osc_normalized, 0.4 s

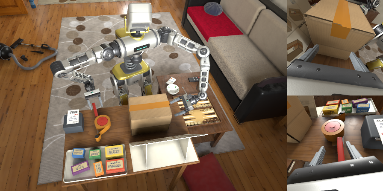R 140 -376 71, 84 -7 -54, -6 -100 2, 67. L 451 75 132, -29 -82 -50, -94 33 0, 100. Base. Camera 1025 -552 1215, -54 35 -76, 50 86 4

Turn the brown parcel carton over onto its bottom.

[0.536, 0.191, 0.119, -0.186, 0.180, 0.555, -0.51, 0.000, 0.000, 0.000, 0.000, 0.000, 0.000, -0.82, 0.000, 0.000, 0.000]
